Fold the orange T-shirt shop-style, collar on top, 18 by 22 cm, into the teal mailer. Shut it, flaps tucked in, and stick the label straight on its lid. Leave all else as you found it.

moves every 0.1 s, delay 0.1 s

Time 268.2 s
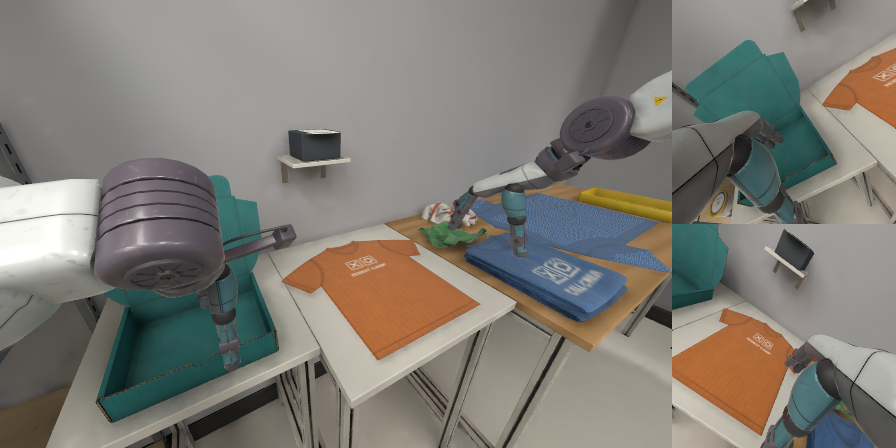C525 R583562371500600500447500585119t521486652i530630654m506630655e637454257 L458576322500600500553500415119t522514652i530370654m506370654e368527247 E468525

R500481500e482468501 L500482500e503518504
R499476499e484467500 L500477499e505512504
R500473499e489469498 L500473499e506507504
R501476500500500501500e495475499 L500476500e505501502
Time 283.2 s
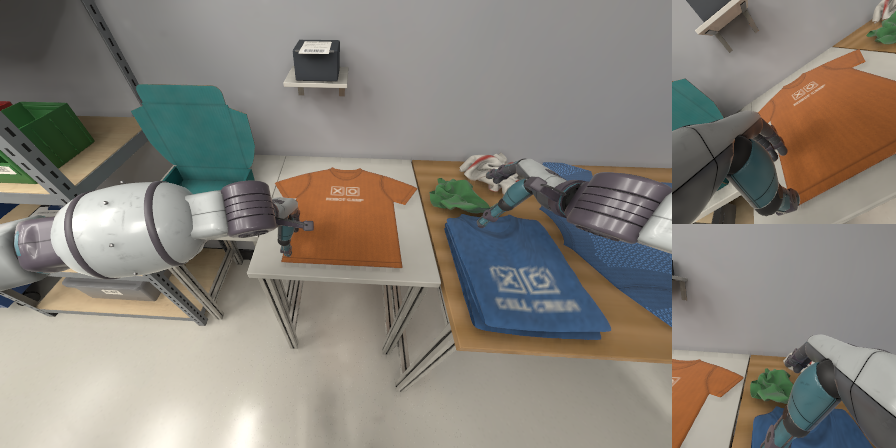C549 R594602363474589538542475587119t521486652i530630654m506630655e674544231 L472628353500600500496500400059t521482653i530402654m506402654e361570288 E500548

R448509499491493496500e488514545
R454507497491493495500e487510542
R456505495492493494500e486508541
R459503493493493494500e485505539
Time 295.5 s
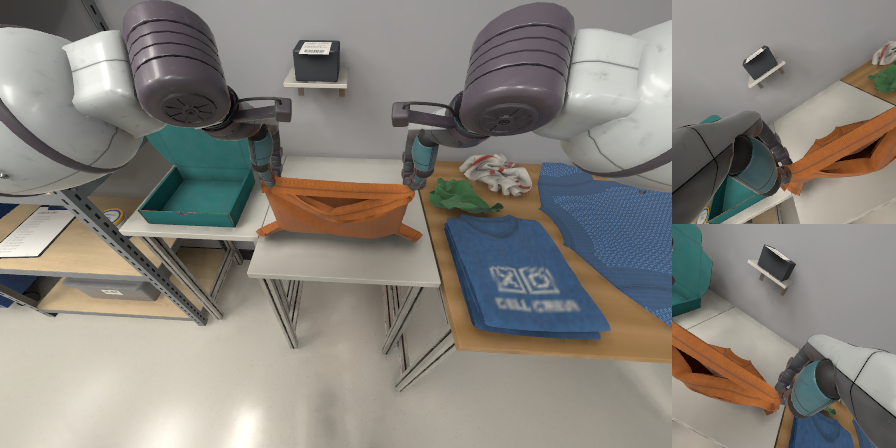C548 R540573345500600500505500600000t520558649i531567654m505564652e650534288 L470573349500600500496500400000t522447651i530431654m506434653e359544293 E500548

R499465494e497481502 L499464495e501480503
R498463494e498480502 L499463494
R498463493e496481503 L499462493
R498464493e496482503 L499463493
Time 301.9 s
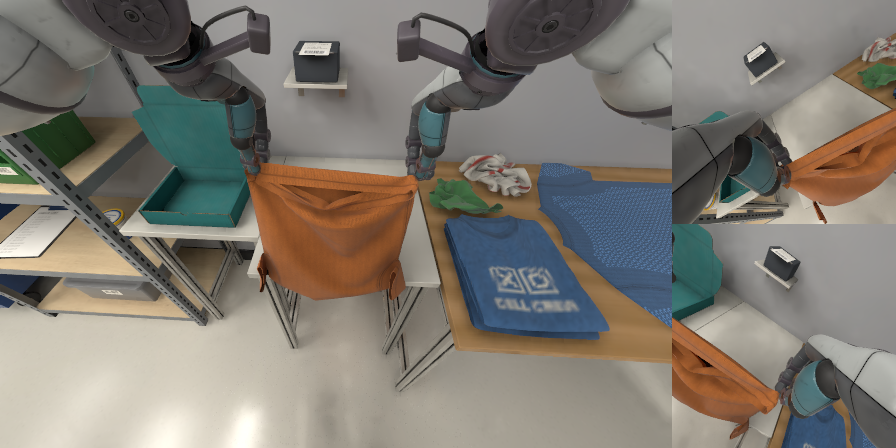C549 R538562338500599487504513599000t520558649i531567654m505564652e648524290 L468561342499599487496487401000t522447651i531431654m506434653e358529292 E500548

R502509536504500500500e495506506 L501509535505500499500
R502512536504500500500e495514507 L502513536504500499500e507516509
R501514537504500500500 L502516537504500500500
R502518539504500501500 L502519538504500500500
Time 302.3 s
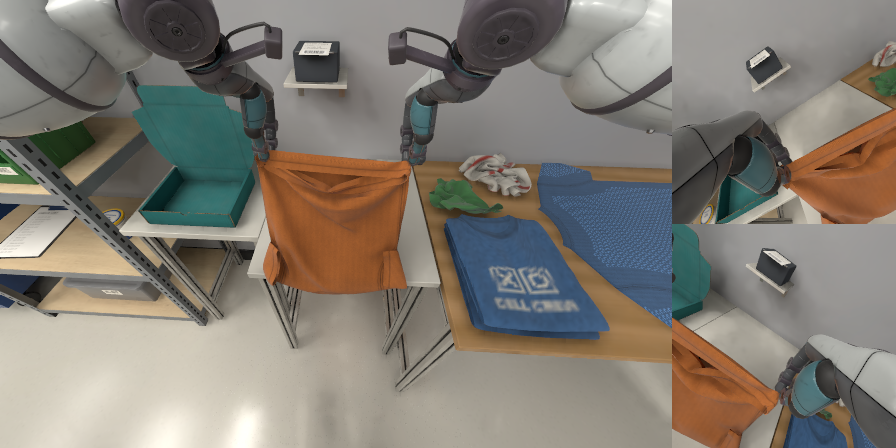C548 R539565353501600492504508600000t520558649i531567654m505564652e646527293 L469564357500600492495492400000t522447651i531431654m506434653e361532295 E500548

R502520540504500501500 L501519540504500500500
R502522539504500500500 L501521540504500500500
R501523539504500500500e492511509 L501523540504500500500
R502524540504500500500e492510509 L501525539e510511509
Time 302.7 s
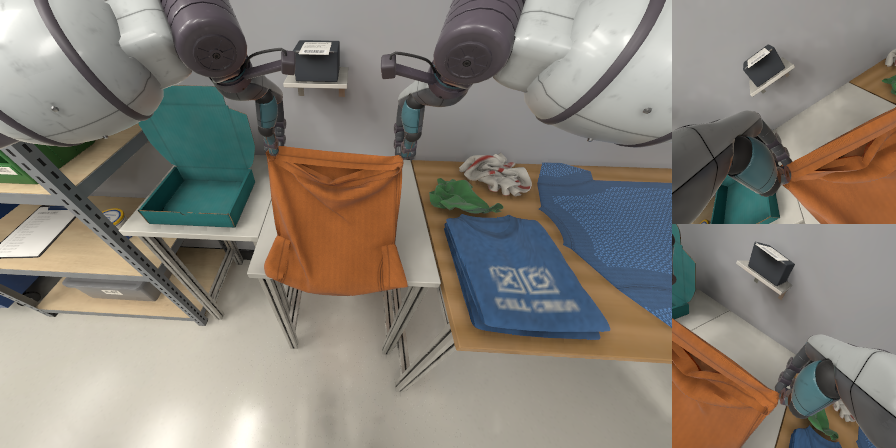C548 R539573369500600496504504600000t520558649i531567654m505564652e643533296 L469572373499600496495496400000t522447651i531431654m506434653e365538300 E500548

R502524539e491511509 L501525538503500499500e510510509
R502524538e490512510 L502524538e511511509
R502526536e490512510 L502526536502500500500e514513511
R502526536e489512510 L501526535e514512511
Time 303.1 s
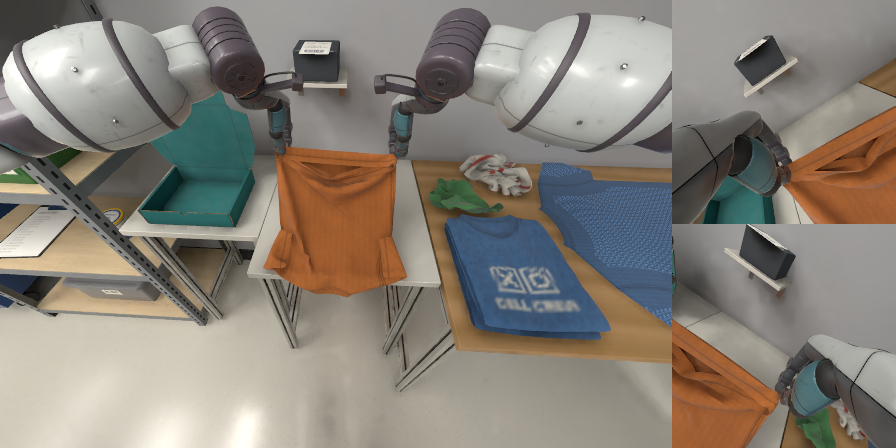C548 R540583385501600499504501600000t520558649i531567654m505564652e639537300 L470582389500600499495499400000t522447651i531431654m506434653e370543304 E500548

R502528535e488513510 L501529535e513513510
R501530535e487514511 L501530535e515513510
R501531534e487514511 L502531534e517514511
R501531533e486515510 L501531533e516514510
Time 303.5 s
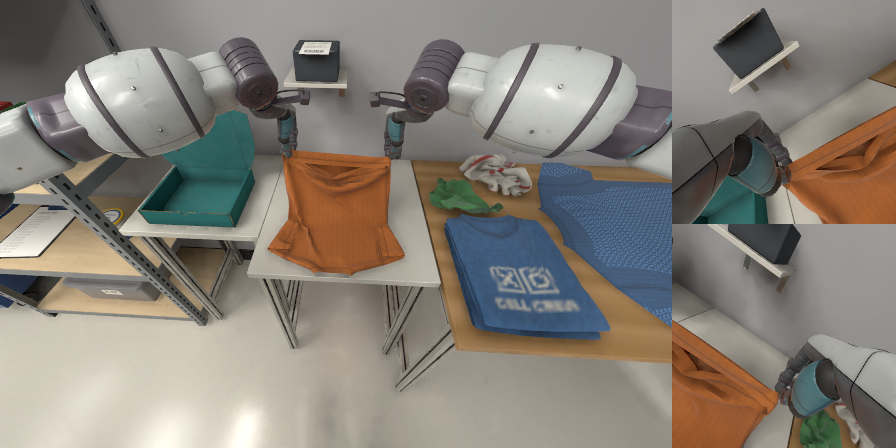C548 R541595400501600499504501600000t520558649i531567654m505564652e633542305 L471594404500600499495499400000t522447651i531431654m506434653e376548309 E500548

R502531531e486515510 L502532531e516515510
R501529530e486514510 L501530530e517514509
R501529528e486513509 L501529527e516513509
R501525527e485512509 L501525526
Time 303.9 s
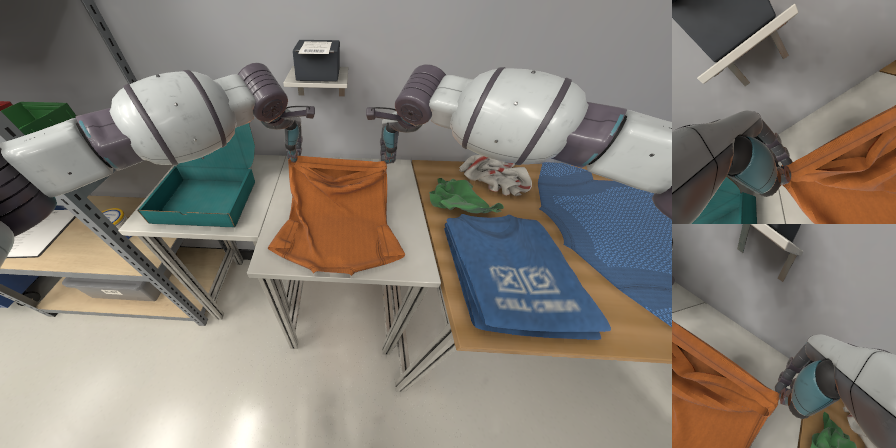C548 R542607412501600498504502600000t520558649i531567654m505564652e627548310 L471607417500600499495499400000t522447651i531431654m506434653e383553313 E500548

R502525524e486512508 L501525524
R501523524e486511508 L502523524
R501524524502501500500e485511508 L501524523
R500524523 L501524523
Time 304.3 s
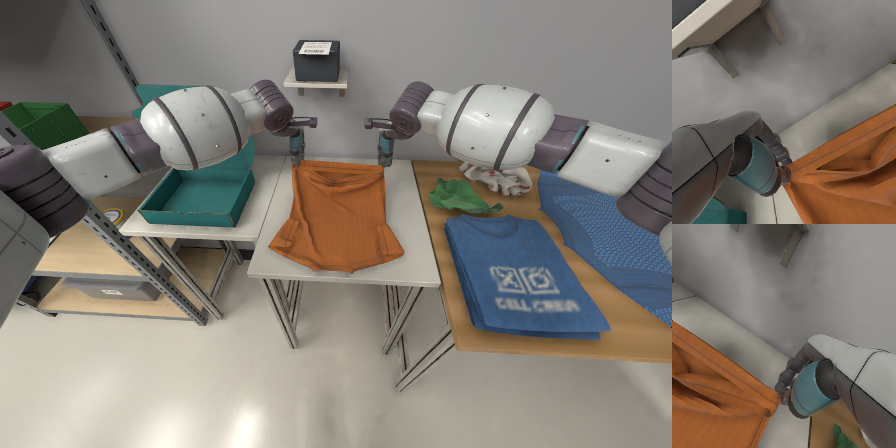C548 R542618423501600499504501600000t520558649i531567654m505564652e621552313 L472617427500600499495499400000t522447651i531431654m506434653e390558317 E500548

R501523522 L501523522
R500521521 L501522520
R501519518 L501519518
R500515515 L500515515
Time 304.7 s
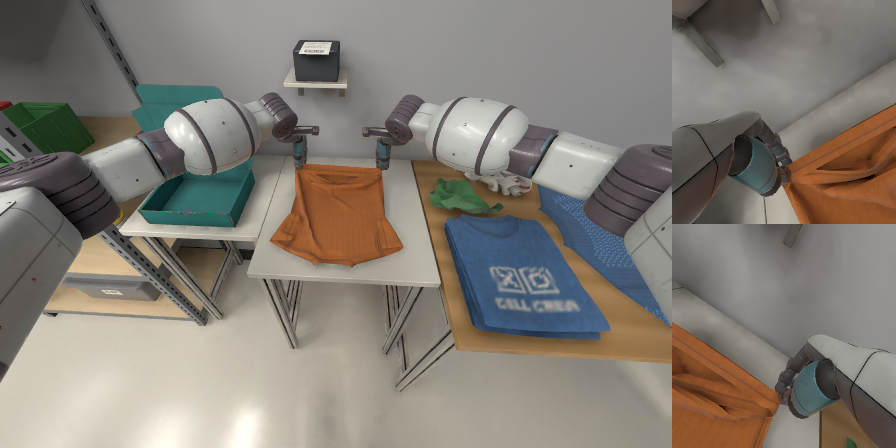C549 R543628432501600499505501600000t520558649i531567654m505564652e614557317 L472627436500600499495499400000t522447651i531431654m506434653e398562320 E500548

R501511511 L501512510
R500506507 L500507507
R500503503
L500500501
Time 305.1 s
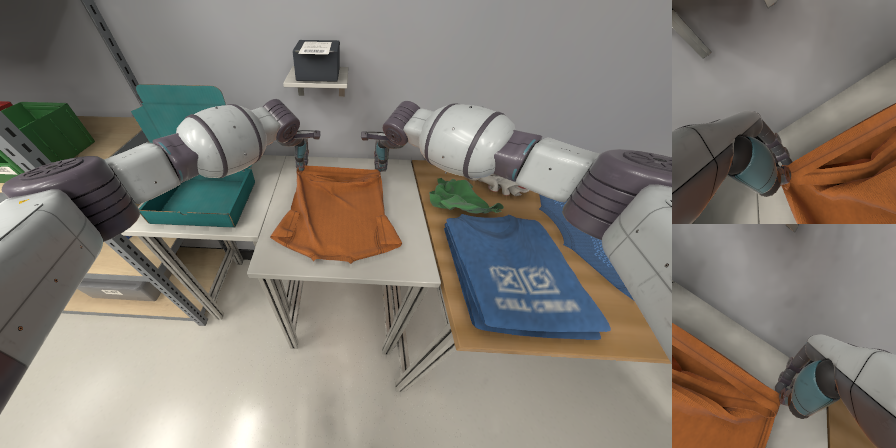C549 R543633437500600500505500600000t520558649i531567654m505564652e609560319 L473632441500600499495499400000t522447651i531431654m506434653e403565321 E500548

hold
R500500500
hold
hold
R501501502 L500501502
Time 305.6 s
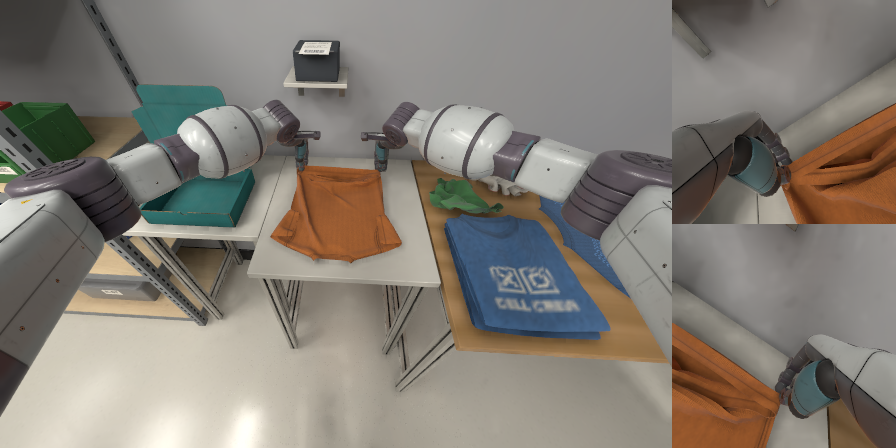C548 R543633437501600500505500600000t520558649i531567654m505564652e609560319 L473632441500600500495500400000t522447651i531431654m506434653e403565322 E500548

R501501504 L499501504
R502502506 L499502506
R502502507e496497503 L498502507
R502501507t504509497i498489496m501498500 L498501508t502486494i498513495m500503498
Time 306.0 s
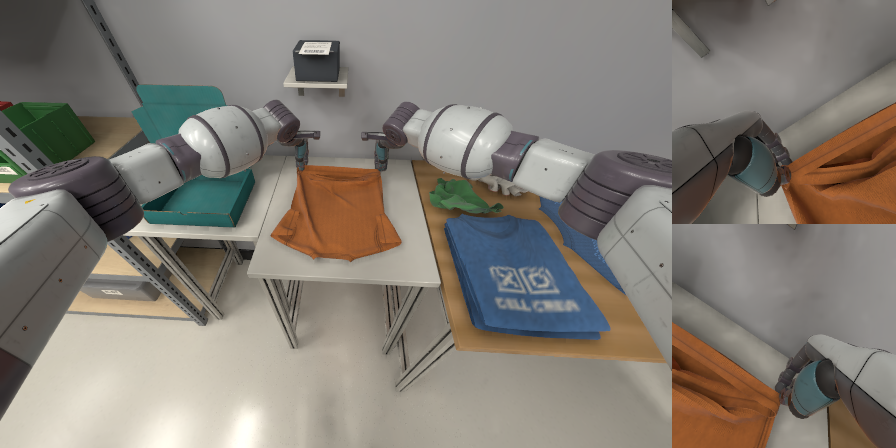C548 R543633439500600500505500600000t520558649i531567654m505564652e608561319 L472633443500600500495500400000t522447651i531431654m506434653e405565322 E500548

R501498508t502497502i499497499m500503502 L499499508t501498499i499504498m500499500
R502497508t502485504i499506500m500509502 L500496508t500510502i499495500m499493501
R501496507t501489503i500503500m500505501 L500496507t500508502i500497500m500495501e507494504
R501496506t501488502i500505500m500506501 L499496506t500512502i500494500m500493501
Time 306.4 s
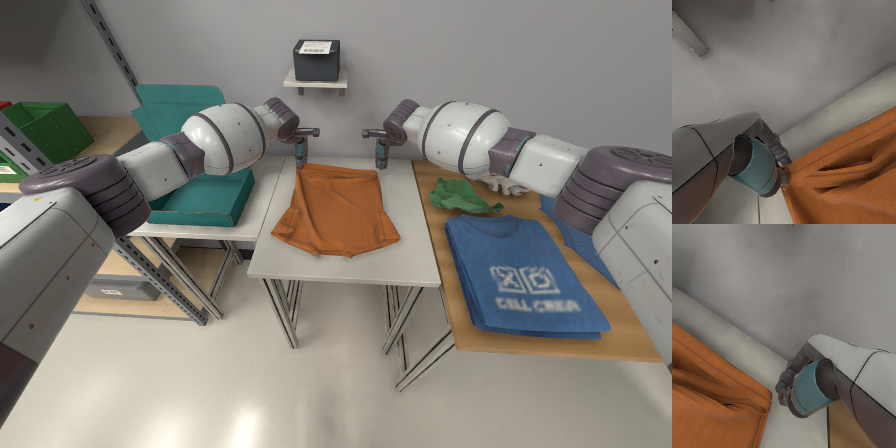C548 R544633442500600500505500600000t520555651i530569654m506567653e606559320 L472632446501600500495500400000t521450651i530430654m506431653e408565323 E500548

R500494504t500495501i500502501m500502501 L500495504t500505501i500497501m500497501
R499493499t500494501i500505501m500505501 L501494499t500506500i500495500m500495500
R499489496t500498500i500501500m500502500 L501490496t500501500i500498500m500498500
R498485491t500495500i500504500m500505500 L500485491t500504500i500496500m500496500
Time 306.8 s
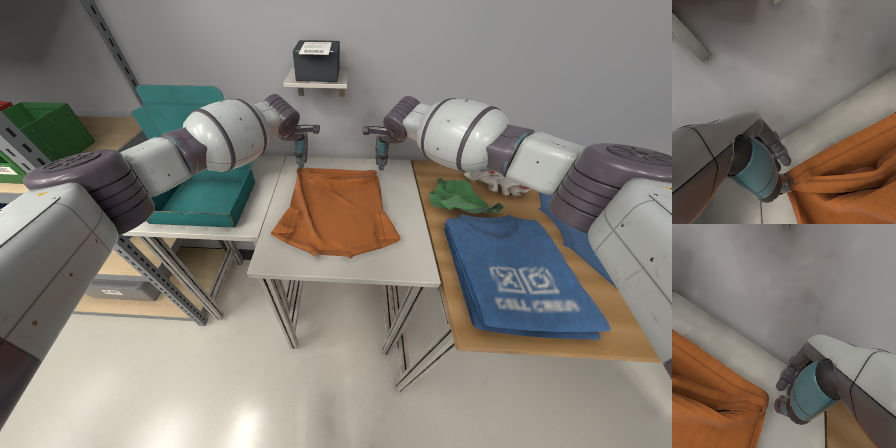C549 R544631443500600500505500600010t521543653i530574655m506573655e605559321 L472631447500600500495500400014t521460653i530425655m506425654e409563324 E500548

R498483487t500499500i499500500m500501500 L501483487t500501500i500498500m500498500
R498482486t500497500i500503500m500503500 L501481486t500505500i500496500m500496500
R498484487i500501500m500501500 L501483487t500502500i500499500m500499500
R498488490t500495500i500505500m500504500 L500487490t500504500i500496500m500496500
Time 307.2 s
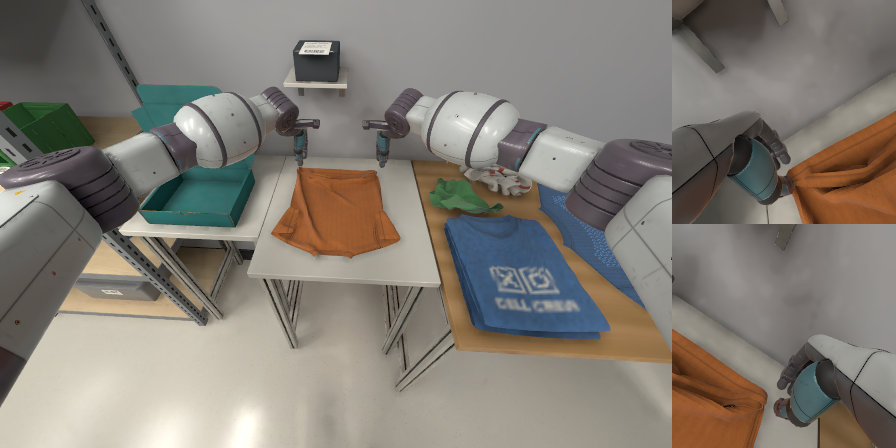C548 R543625439501600501505499600016t521540653i530576655m506577655e610556319 L473624443500600500495500400021t521463653i530421654m506421654e403561323 E500548

R499492493t501493500i500507500m500507500 L501492493t501506500i500494500m500494500
R499496496t501492500i500508500m500508500 L501496496
R500498499
Rt500497500i500503500
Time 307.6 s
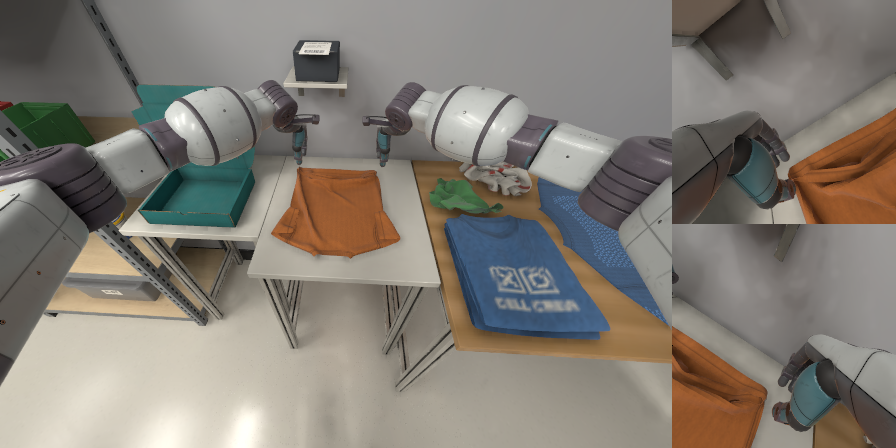C548 R543621436501600501505499600030t521533653i530583655m506584655e612555318 L473620440500600500495500400033t521469653i530415654m506415654e400560322 E500548

hold
R499501500
R497502500 L500502501
R494505500 L501505501
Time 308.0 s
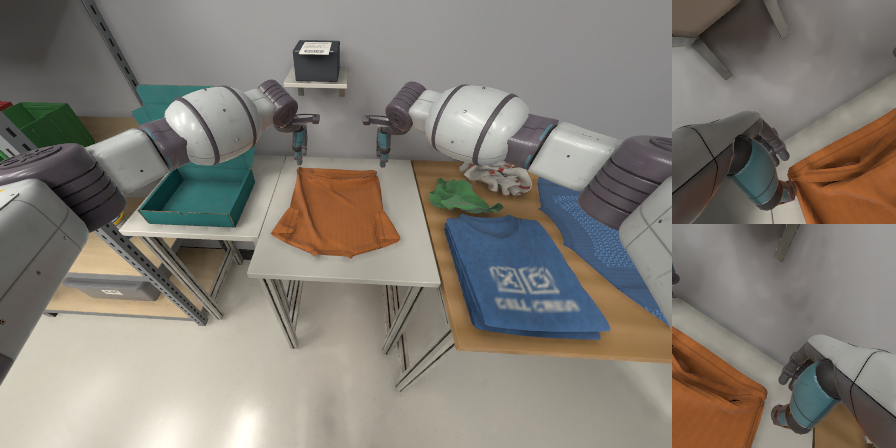C548 R543621436500600500505500600036t521530653i530586655m506586655e612555318 L473620440500600500495500400035t522470653i530414654m506414654e400559322 E500548

R489509500e493501504 L502509501e503501501
R486512500 L503512502e504502502
R484513501 L503514502
R485515501t500501500i500499500m500499500 L503515502t500499500i500501500m500501500
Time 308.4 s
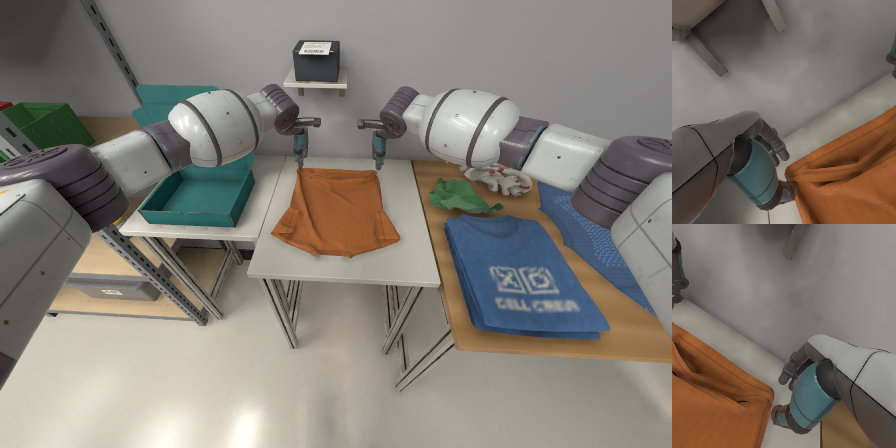C548 R539624436500600500505500600036t521530653i530586655m506586655e610555320 L474623440500600500495500400035t522470653i530414654m506414654e401560322 E500548

R487515500 L503514502
R491514500 L503513501
R496513500 L502513500
R499512500 L500512500
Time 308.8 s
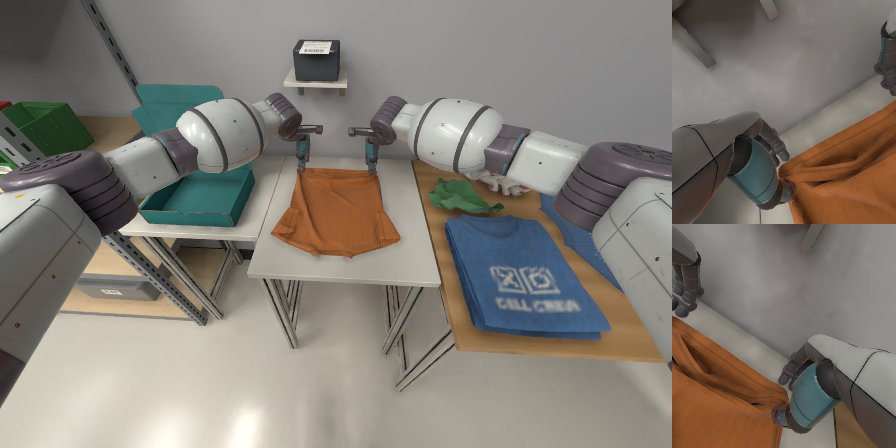C549 R533630436501600500505500600034t522531653i530585655m506585655e606559321 L475629441500600500495500400034t522469653i530415654m506415654e404563322 E500548

R500512500 L499512500
R500513500e498503500 L499513500
R500513500 L500513500
R500512500 L500512500
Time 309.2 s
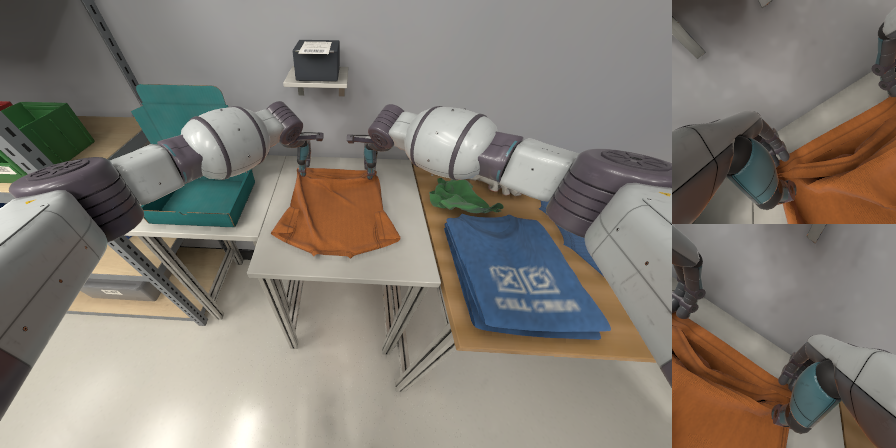C548 R533635436500600500505500600034t522531653i530585655m506585655e604561321 L475634441500600500495500400033t522469653i530415654m506415654e404566322 E500548

R500511499 L500511500
R500509500 L500509500
R500506501 L500506500
R500504500 L500504500
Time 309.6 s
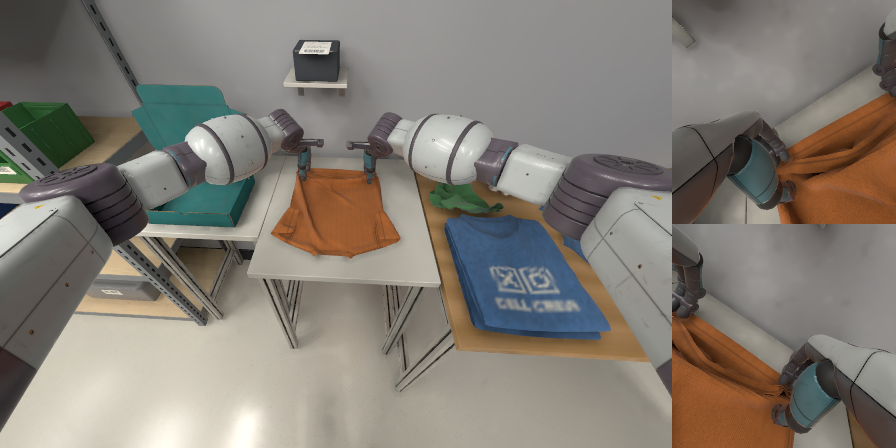C548 R533639436501600500505500600034t522531653i530585655m506585655e604563321 L475638441500600500495500400033t522469653i530415654m506415654e405568322 E500548

hold
hold
Lm500499501
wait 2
Lm500498501
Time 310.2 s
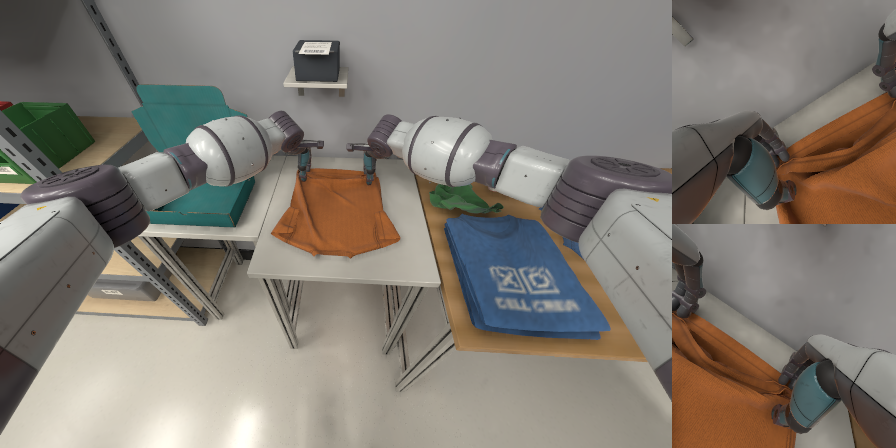C548 R533640436501600500505500600034t522531653i530585655m506585655e604564321 L475639441500600500495500400033t522469653i530415654m506415654e406568322 E500548

hold
R500502501
R500503501
R500503500m501501500
R500503500
Lm499498501
Rm500501500
hold
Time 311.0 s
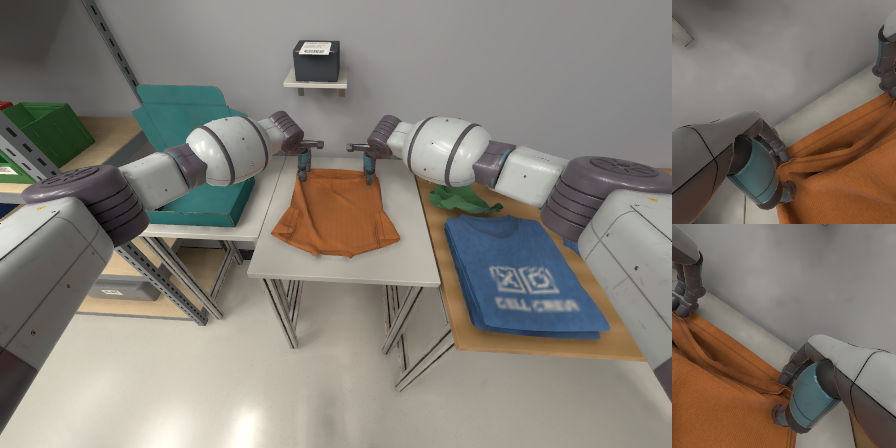C548 R533640436501600500505500600034t522531653i530585655m506585654e603564321 L475639441500600500495500400033t522469653i530415654m505415654e405568322 E500548

Lm500498501
Rt500501500i500499500 Lt500499500m501500500
Rt500505499i500497499m500499500 L500503500t500494499i500503499m501502499
Rt500509498i500494499m500498500 Lt500490498i500506499m500503499
Rt501511498i500493499m500497500 Lt500490498i500506499m500503500
Rt501510498i500493499m500497500 Lt501491498i500506499m500503500
Rt501511497i500492498m500496499 Lt501490497i500507498m500504499
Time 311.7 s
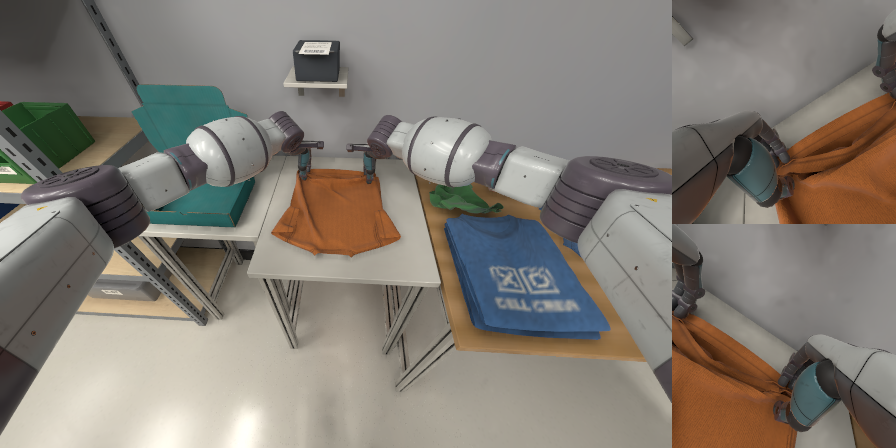C548 R533641436501600500505500600023t522538652i530580654m506583654e603564321 L475639441500600500495500400021t522461652i530420653m506418653e406568322 E500548

Rt501511497i500493498m500495499 Lt501490497i500508498m500505499
Lt500492498
Rt500507499i500495499m500496500 Lt500493498i500506499m500504500
Rt500506499i500495499m500497500 Lt500493498i500505499m500504500
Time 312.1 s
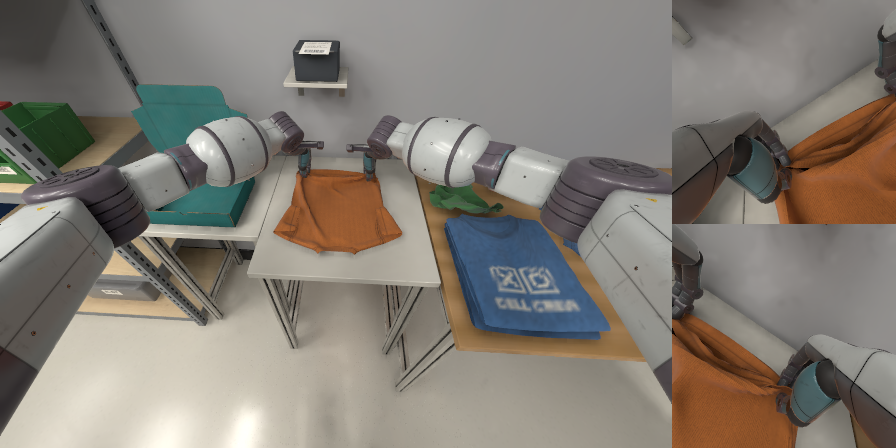C548 R533641436501600500505500600005t523549649i530573652m506578652e603564321 L475639441500600500495500400003t523450649i530428651m506423652e406569322 E500548

Rt500509497i500493498m500496499 Lt501492498i500506499m500504500
Ri500492498m500496499
Rt501509497i499491498 Lt501492498i499508498m500504500
Rt501510496i499491497m500496499
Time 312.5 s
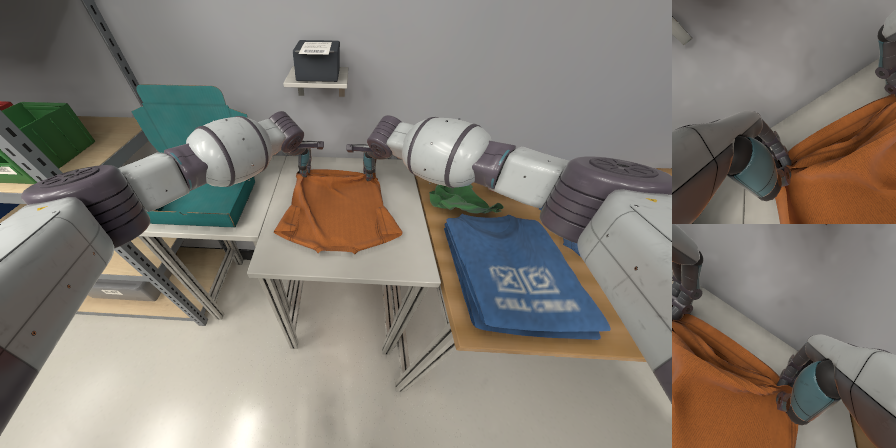C548 R533641436501600500505500600002t523551649i530572652m506575652e603564321 L475639441500600500495500400000t523447649i530430652m506427652e406569322 E500548

Rt501514495i499489496m500495499 Lt501490497i500510497m500504499
Rt501516494i500487495m500495499 Li500510497m500504499
Rt502517494m500495499 Lt501487495i500512496m500504499
Rt502517493i500486495m500495498 Lt502485494i499513495m500505499
Rt502518493 Lt502484494
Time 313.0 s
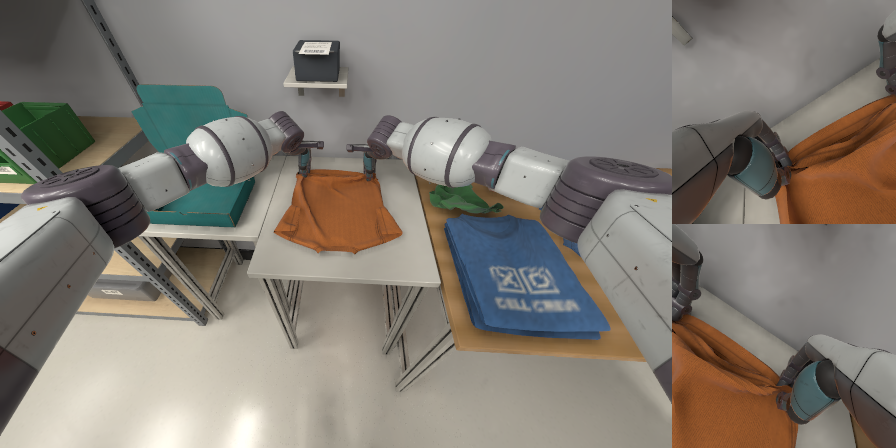C548 R533641436501600500505500600000t523551650i530571653m506572653e603564321 L475639441500600500495500400000t522447650i530431653m506432652e406569322 E500548

Rm500494498 Lt502483494i499514495m501504499
Ri499485495 Lt503483493m501505498
Lt503483493i500515494
Rt502519493i500484494 Lt503482493i500516494m500506498
Rm500494498
Rt502520492i500484494
Lt503481492i499516494
Rm501493498 Lm500506498
Rt502521492i499483494
Li499516493m501507497
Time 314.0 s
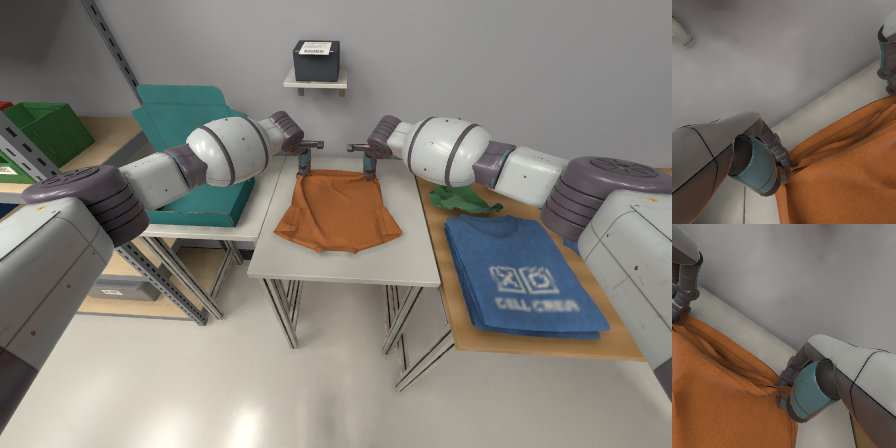C548 R533641436500600500505500600000t523551651i530571654m506570653e603564321 L475639441500600500495500400000t521446651i530432654m506433653e406568322 E500548

Ri499483493m500493497 Lt504480491
R500499500t502522491i499482493 L499499500e499495501
R500495500m500492497 L499496500
R501489499 L499490500
R501485499t502523491 L499486499
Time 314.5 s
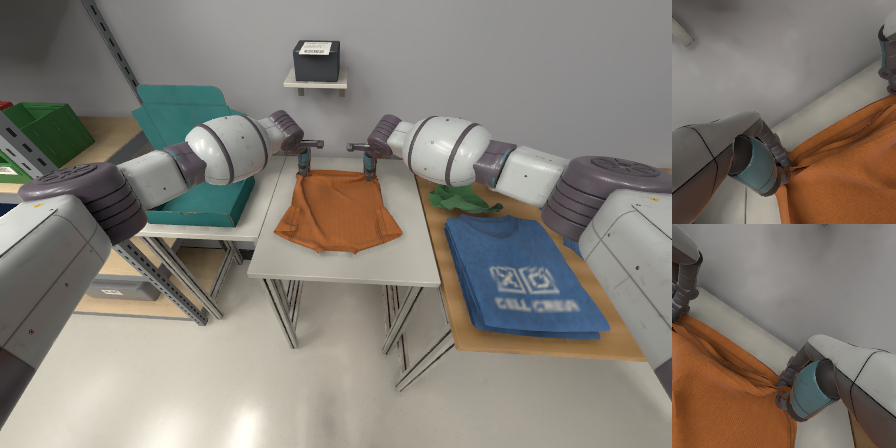C548 R533640436501600500505500600000t523550652i530571654m505570654e604563321 L475638441500600500495500400000t521446651i529432654m507434653e405567322 E500548

R501481498 L499481498m500506497
R500481498i499481492e505489500 L499482497
R501482498e506488500 L499483498
R501482498t502523490m501492496 L499483498501500500500
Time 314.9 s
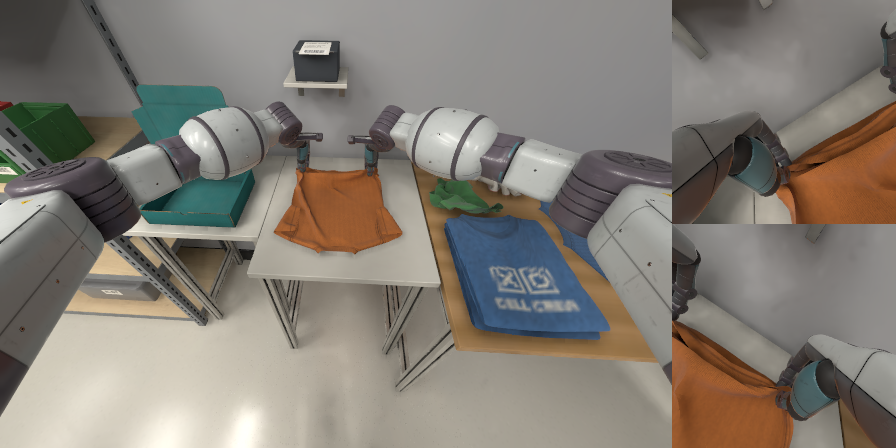C548 R534633435500600500505500600000t523551652i530571655m505569654e606560321 L474632440500600500495500400000t521446651i529432654m506434653e403565322 E500548

R502481497502500500500 L499481497502500500500
R502480497503500500500 L498480496503500500500
R502480496503500500500 L498479496503500500500e489490497
R501480496503500500500 L498481496503500500500e490491497
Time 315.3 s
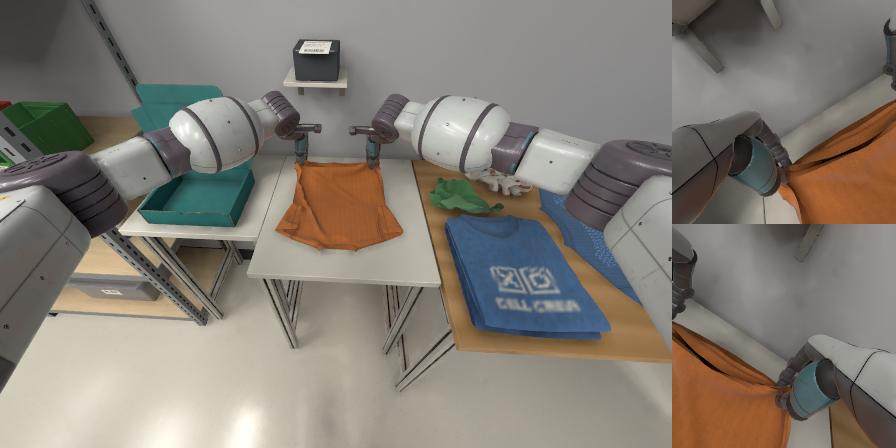C549 R534625434500600503505497600000t523551652i531571655m506569654e609556319 L474624439500600503495503400000t521446651i529432654m506434653e399562320 E500548

R502482497503500500500 L498482497503500500500e490492496
R501486497503499500500 L498486496502500500500e491494496
R501490498 L499489497502500500500
R501493498501500500500 L499493498
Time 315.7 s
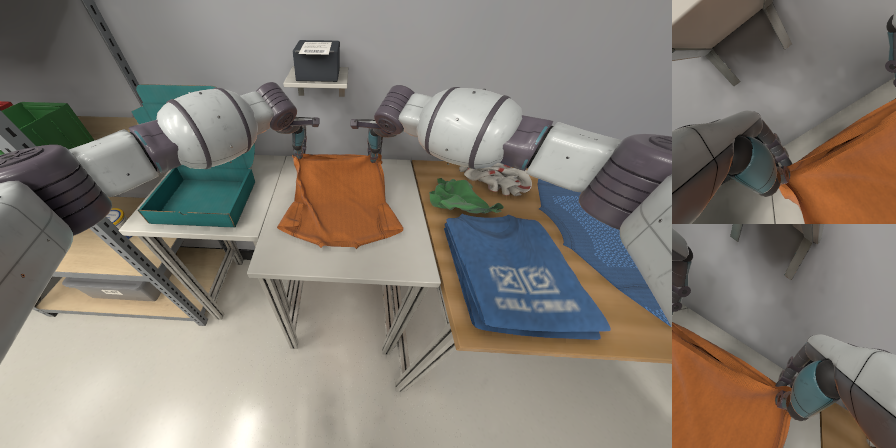C548 R535618433501600508504492600000t523551652i531571655m506569654e613554318 L473617437500600507495507400000t521446651i529432654m506434653e395559319 E500548

hold
hold
hold
hold
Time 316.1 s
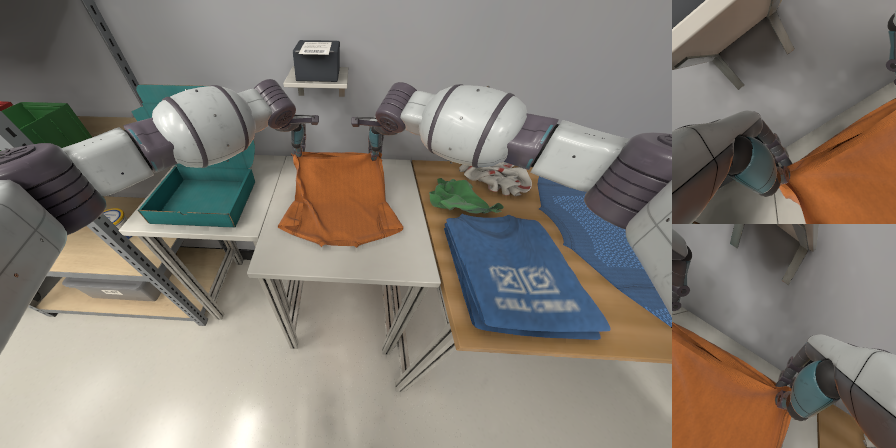C549 R535616433501600508504491600000t524551652i531571655m506568653e614553318 L473615437500600508495508400000t521446651i529432654m506434653e394558319 E500548

R500500500
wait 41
R500505501 L500505500
R500511501499500500500 L500510501499500500500
R500519501497500500500 L500519501497500500500
R500523502496500500500e493506503 L500524502496500500500
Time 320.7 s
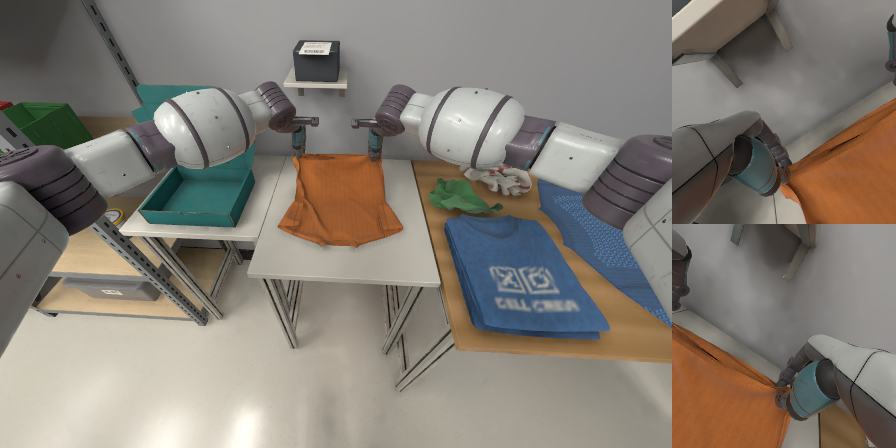C548 R535618433501600508504492600000t524551652i531571655m506568653e613554318 L473617437500600508495508400000t521446651i529432654m506434653e395559319 E500548

R500526502496500500500e492507503 L500528502496500500500
R500525503496500500500e491508503 L500526502496500500500
R500521502497500500500 L499520502
R501515500498500500500 L500515501498500500500t504480492
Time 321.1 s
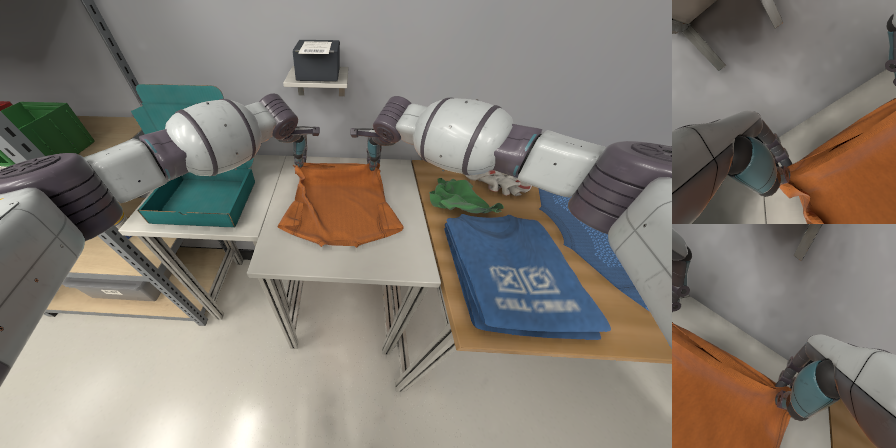C549 R535628433500600502505498600000t524551652i531571655m506568653e610557319 L473627437500600502495502400000t521446651i529432654m506434653e398563320 E500548

R500507499t500516494i498485495m501496499 L500507500t503487495i500511495m500503498
Rt499504499i499494498m500501500 L500501499t502499500i500503499m500499500
R500499498t498493501i499502500m500505501 L500498498t501510502i500495500m500493501
R500498497t498494501i500501500m500503501 L500498497t501510503i500496501m500495502
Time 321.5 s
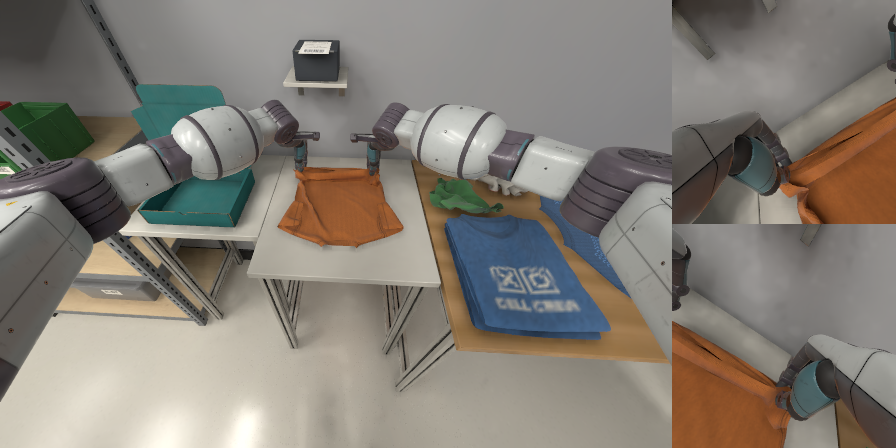C549 R535632433500600500505500600000t523550652i530571655m506568654e608559319 L472631438500600500495500400000t521446651i530432654m506433653e400564320 E500548

R500497497t498490501i500505500m500506501 L500497497t501513502i500493501m500493501
R500496497t499496501i500502500m500502501 L500496496t500506501i500497501m500498500
R500494494500499500500t500495500i500504500m500504500 L501493494t500505500i500496500m500495500
R500490490500498500500t501500500i500501500m500501500 L500490490t500501500i500499500m500499500e491492498
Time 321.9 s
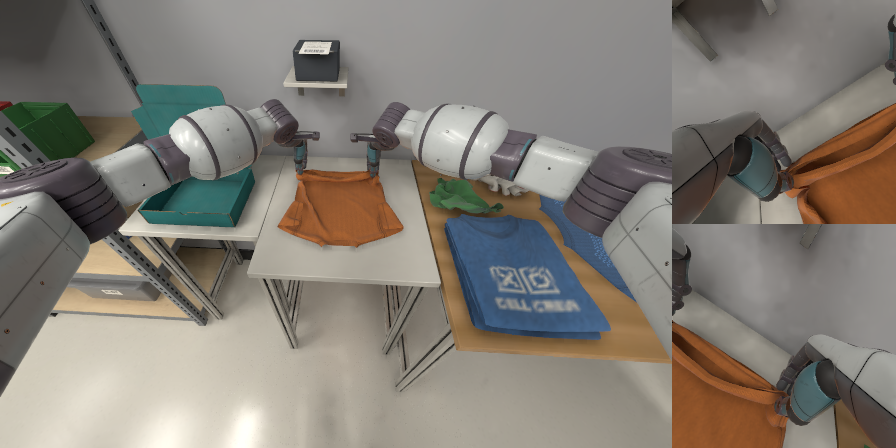C549 R535631432500600500505500600012t521541653i530574655m506574655e609559319 L472630436500600500495500400013t521459653i530426655m506426654e399564320 E500548

R501485485500497500500t500497500i500504500m500504500 L500485485t500503500i500496500m500496500
R501481481500496500500t500499500i500501500m500501500 L500481480500501500500t500501500i500499500m500499500
R500480477499495500500t500496500i500504500m500504500e519488491 L502480476499502500500t500504500i500496500m500496500
R500481475499494500500t500499500i500501500m500501500e520488490 L501480474499502500500t500501500i500499500m500499500
